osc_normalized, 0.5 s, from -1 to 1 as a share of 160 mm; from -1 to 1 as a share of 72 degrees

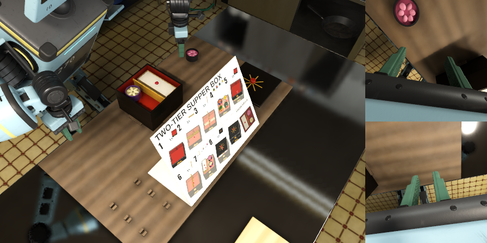R 358 -289 188, 0 1 -100, -17 -99 -1, 26. L 426 272 132, 0 0 -100, 57 -82 0, 74. Base. Camera 916 -600 1000, -28 51 -81, 88 48 0

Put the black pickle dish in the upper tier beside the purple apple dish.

[0.000, 0.000, 0.000, 0.000, 0.000, 0.000, 0.53, 0.084, 0.457, -0.161, -0.003, 0.002, -0.001, -0.35, 0.000, 0.000, 0.000]
